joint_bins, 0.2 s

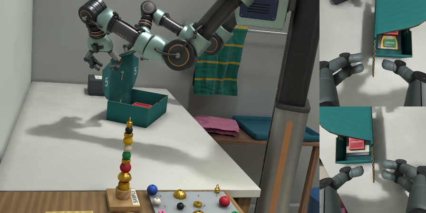R joints 26 6 88 38 -112 14, 534 -155 999, -3 50 -86, 100 -2 -4, 32, tips 0 -25 130, 12 24 131, -12 24 131. L joints 27 3 86 36 -111 12, 543 140 998, -3 -51 -86, -100 2 2, 32, tips 0 25 129, 12 -24 131, -12 -24 131. Torso joints 828. Base. Camera -26 1445 1270, 25 -93 -27, -95 -29 11

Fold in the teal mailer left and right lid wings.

126 124 126 122 131 127 65 128 128 128 128 128 128 128 128 128 127 125 125 124 132 125 64 128 128 128 128 128 128 128 128 128 128 128 128 128
